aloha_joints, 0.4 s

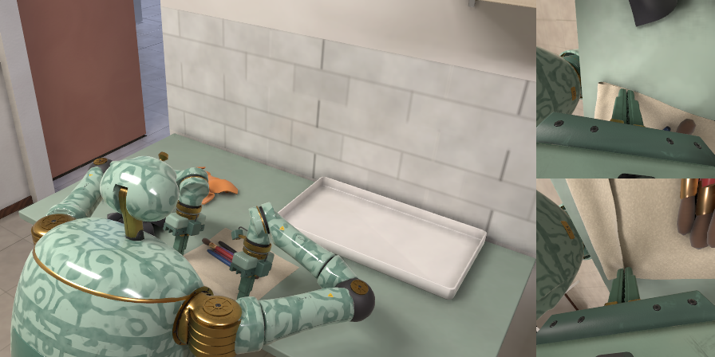R joints 103 38 -73 123 -114 128 140, 397 -125 24, -35 4 -93, 93 -10 -36, 2. L joints 111 34 -83 116 -113 126 124, 429 124 22, -34 4 -94, 94 -10 -34, 2. Torso joints 109. Base. Camera -439 -750 972, 72 48 -50, 57 -82 2
[1.944, 0.600, -1.448, 2.019, -1.965, 2.203, 2.158, 0.01, 1.802, 0.655, -1.280, 2.152, -1.986, 2.230, 2.445, 0.02, 0.109, 0.000, 0.000, 0.000]

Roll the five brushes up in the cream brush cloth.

[1.960, 0.594, -1.448, 1.999, -1.960, 2.213, 2.142, 0.19, 1.825, 0.652, -1.288, 2.138, -1.996, 2.237, 2.431, 0.19, 0.109, 0.000, 0.000, 0.000]
